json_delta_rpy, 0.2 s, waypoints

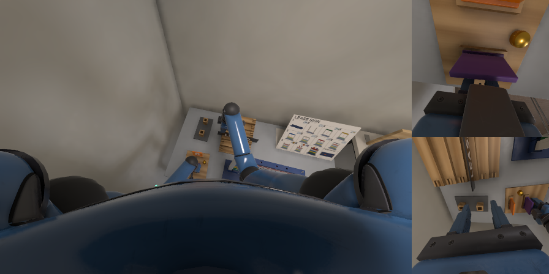R 516 -123 283, 15 5 -99, -98 17 -14, 46. L 302 76 32, 0 0 -100, -28 -96 0, 26. Base. Camera 92 -2 1039, 43 -1 -90, -3 -100 0

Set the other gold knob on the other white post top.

{"right": {"position": {"x": -41.4, "y": 20.0, "z": -25.9}, "rotation": {"roll": 1.6, "pitch": 5.4, "yaw": -14.6}}, "left": {"position": {"x": 0.1, "y": 1.8, "z": 25.2}, "rotation": {"roll": 0.0, "pitch": -0.2, "yaw": 0.0}, "grip": 0.00}, "base": {"forward": 0.0, "left": 0.1, "turn_left": 0.0}}
